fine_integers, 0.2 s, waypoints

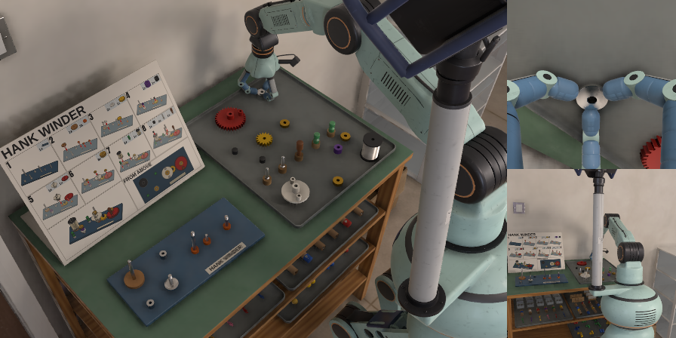R 629 -40 3, 0 0 -100, -35 94 0, 26, tips 0 -22 131, 18 10 132, -18 9 131. Base. Camera -310 821 1162, 49 -43 -76, -66 -75 0
62939,-4024,251,5654,-30866,-43,2604,0,-2217,13135,1846,972,13154,-1765,947,13141,0,0,0

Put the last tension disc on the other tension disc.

62864,-3958,1451,5648,-30862,-39,909,0,-1990,13108,1380,828,13026,-1397,814,12947,2,-2,-1
